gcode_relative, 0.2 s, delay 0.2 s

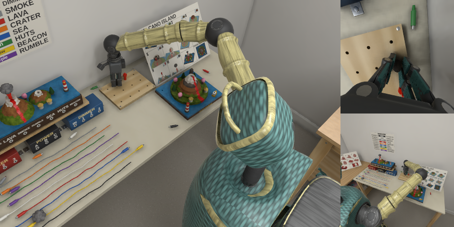R 893 -284 36, 0 0 -100, 81 -59 0, 20. Base. Camera -32 503 1204, 38 -53 -76, -76 -64 6

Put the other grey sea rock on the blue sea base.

G91 G1 X0.5 Y-0.5 Z7.1 A0.0 B0.0 C0.0 S13.3
